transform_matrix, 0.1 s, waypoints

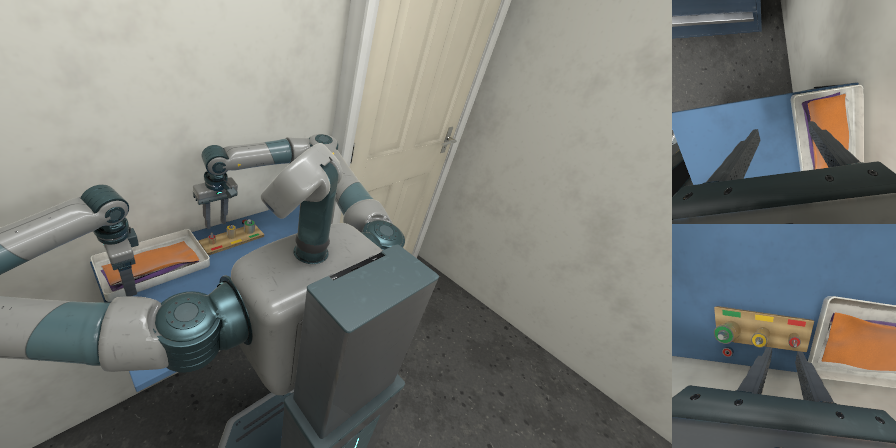R 617 -25 890, 17 0 -99, 0 100 0, 44. L 461 285 911, 17 0 -99, 99 1 17, 90. Base. Camera -339 334 1620, 59 -57 -57, -62 -77 14
right matrix: -0.985 -0.002 0.171 0.617 -0.003 1.000 -0.003 -0.025 -0.171 -0.004 -0.985 0.890; gripper: 0.044
left matrix: -0.005 0.985 0.172 0.461 1.000 0.006 -0.001 0.285 -0.002 0.172 -0.985 0.911; gripper: 0.090
base: 0.000 0.000 0.000

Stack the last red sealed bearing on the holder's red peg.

right matrix: -0.985 -0.004 0.175 0.643 -0.004 1.000 0.000 -0.089 -0.175 -0.001 -0.985 0.889
left matrix: -0.006 0.983 0.186 0.461 1.000 0.006 0.002 0.285 0.001 0.186 -0.983 0.911
